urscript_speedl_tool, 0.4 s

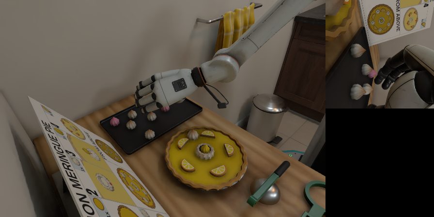R -67 445 615, -58 65 50, -75 -18 -63, 47, tips 21 32 176, 30 101 178, 6 100 177, -18 101 173, -39 104 155. Camera 1370, -3 60 80, 100 6 0

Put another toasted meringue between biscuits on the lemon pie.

speedl(in_tool([0.015, -0.004, 0.011, 0.00, 0.00, 0.00]), a=5)
rq_move(167)
set_thumb([0.000, 0.000, 0.000])
set_index([0.000, 0.000, 0.000])
set_middle([0.000, 0.000, 0.000])
set_ring([0.000, 0.000, 0.000])
set_little([0.000, 0.000, 0.000])
